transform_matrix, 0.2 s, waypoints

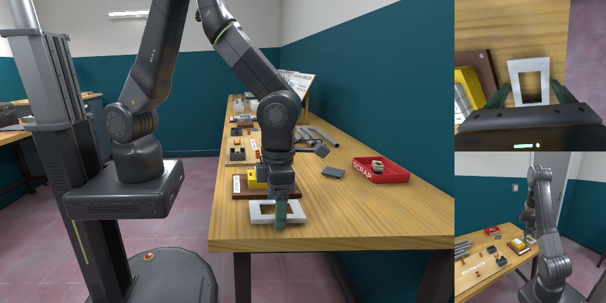R 460 -224 816, 0 0 -100, 1 -100 0, 90. Base. Camera 376 -666 1128, -4 93 -35, 100 3 -4
matrix: 1.000 0.009 0.003 0.460 0.009 -1.000 0.003 -0.224 0.003 -0.003 -1.000 0.816; gripper: 0.090
base: 0.000 0.000 0.000

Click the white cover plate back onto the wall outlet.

matrix: 1.000 0.009 0.004 0.461 0.009 -1.000 0.002 -0.224 0.004 -0.002 -1.000 0.817; gripper: 0.050
